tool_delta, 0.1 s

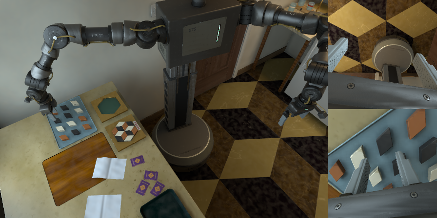R -632 1031 747, 1 100 0, -22 0 98, 44. L 580 902 611, 0 100 0, -94 0 -34, 110. Base. Camera 1108, -2 80 60, 100 2 0

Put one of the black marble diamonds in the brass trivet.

R508507526500500500500 L500500500 B500500500
